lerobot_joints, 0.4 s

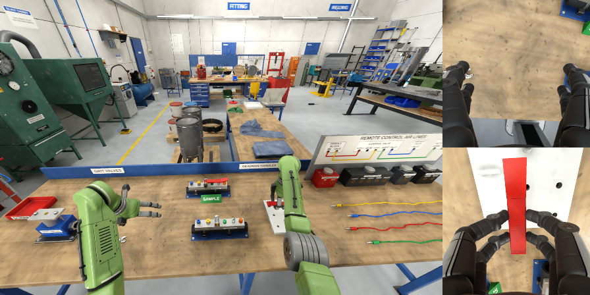R joints 13 21 43 47 57 -145 -133, 595 -322 86, 1 -1 -100, -100 4 -1, 19, tips 19 -16 146, 18 19 146, -18 20 146, -18 -15 146. L joints 22 -18 72 75 139 141 -152, 516 312 158, 38 -9 -92, 11 -98 14, 126, tips 18 74 147, 18 -74 147, -18 -74 147, -18 74 147. Torso joints 728. Base. Camera 124 -6 736, 84 -5 -54, -6 -100 0
{"right_j1.pos": 13.5, "right_j2.pos": 21.4, "right_j3.pos": 43.2, "right_j4.pos": 47.4, "right_j5.pos": 57.5, "right_j6.pos": -145.1, "right_j7.pos": -133.4, "right_grip.pos": 15, "right_thumb_x.pos": 18.5, "right_thumb_y.pos": -15.8, "right_thumb_z.pos": 146.3, "right_index_x.pos": 18.4, "right_index_y.pos": 18.8, "right_index_z.pos": 146.3, "right_middle_x.pos": -18.4, "right_middle_y.pos": 19.6, "right_middle_z.pos": 145.9, "right_ring_x.pos": -18.4, "right_ring_y.pos": -15.3, "right_ring_z.pos": 145.9, "left_j1.pos": 22.3, "left_j2.pos": -17.8, "left_j3.pos": 71.8, "left_j4.pos": 75.3, "left_j5.pos": 139.1, "left_j6.pos": 141.5, "left_j7.pos": -152.1, "left_grip.pos": 100, "left_thumb_x.pos": 18.4, "left_thumb_y.pos": 74.0, "left_thumb_z.pos": 146.6, "left_index_x.pos": 18.4, "left_index_y.pos": -74.1, "left_index_z.pos": 146.5, "left_middle_x.pos": -18.4, "left_middle_y.pos": -74.1, "left_middle_z.pos": 146.5, "left_ring_x.pos": -18.4, "left_ring_y.pos": 74.1, "left_ring_z.pos": 146.5, "t1.pos": 728.3, "forward.pos": 0.0, "left.pos": 0.0, "turn_left.pos": 0.0}

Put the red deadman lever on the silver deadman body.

{"right_j1.pos": 3.6, "right_j2.pos": 8.6, "right_j3.pos": 69.6, "right_j4.pos": 38.4, "right_j5.pos": 69.0, "right_j6.pos": -158.6, "right_j7.pos": -112.7, "right_grip.pos": 3, "right_thumb_x.pos": 18.5, "right_thumb_y.pos": 6.9, "right_thumb_z.pos": 135.5, "right_index_x.pos": 18.4, "right_index_y.pos": -14.2, "right_index_z.pos": 129.8, "right_middle_x.pos": -18.4, "right_middle_y.pos": -10.7, "right_middle_z.pos": 131.5, "right_ring_x.pos": -18.4, "right_ring_y.pos": 13.9, "right_ring_z.pos": 130.6, "left_j1.pos": 22.2, "left_j2.pos": -17.7, "left_j3.pos": 71.8, "left_j4.pos": 75.3, "left_j5.pos": 139.1, "left_j6.pos": 141.4, "left_j7.pos": -152.1, "left_grip.pos": 100, "left_thumb_x.pos": 18.4, "left_thumb_y.pos": 74.0, "left_thumb_z.pos": 146.6, "left_index_x.pos": 18.4, "left_index_y.pos": -74.1, "left_index_z.pos": 146.5, "left_middle_x.pos": -18.4, "left_middle_y.pos": -74.1, "left_middle_z.pos": 146.5, "left_ring_x.pos": -18.4, "left_ring_y.pos": 74.1, "left_ring_z.pos": 146.5, "t1.pos": 728.2, "forward.pos": -0.1, "left.pos": -0.1, "turn_left.pos": 0.0}
